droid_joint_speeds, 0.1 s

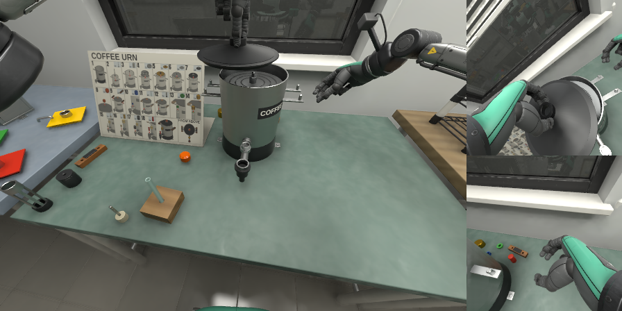R joints 113 50 -95 68 -78 50 -137, 731 -256 908, 4 57 -82, 96 -24 -12, 38, tips 15 21 124, 24 73 125, 7 74 125, -10 40 66, -22 39 59. L joints 124 13 -75 63 71 -88 42, 664 7 1078, 1 0 -100, -99 12 -1, 31, tips 15 -22 124, 23 -67 125, 5 -68 125, -10 -43 56, -22 -41 51. Torso joints 134. Base. Head 2 30. Camera 210 3 1168, 69 3 -72, 3 -100 -1

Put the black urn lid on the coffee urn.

[0.01, 0.01, -0.01, 0.04, -0.02, 0.00, 0.04, 0.61, 0.000, 0.000, 0.000, 0.000, 0.000, 0.000, 0.000, 0.000, 0.000, 0.000, 0.000, 0.000, 0.000, 0.000, 0.000, -0.13, -0.30, -0.07, -0.32, -0.12, 0.20, 0.01, 0.83, 0.000, 0.000, 0.000, 0.000, 0.000, 0.000, 0.000, 0.000, 0.000, 0.000, 0.000, 0.000, 0.000, 0.000, 0.000, 0.001, 0.000, 0.000, 0.00, 0.00, 0.00]
